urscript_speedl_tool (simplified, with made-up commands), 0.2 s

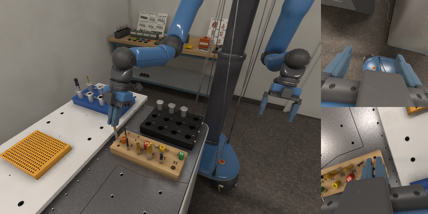R -165 413 463, -22 92 -32, -83 0 56, 9. L 474 436 541, -16 93 -34, -91 0 42, 94. Base. Camera 1449, 1 60 80, 100 -1 0

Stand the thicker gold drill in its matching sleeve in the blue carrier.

right: speedl(in_tool([-0.005, 0.121, -0.175, -0.10, 0.01, 0.25]), a=5)
right: rq_move(255)
left: speedl(in_tool([0.000, 0.000, 0.000, 0.00, 0.00, 0.00]), a=5)
left: rq_move(0)
set_base([0.000, 0.000, 0.00])
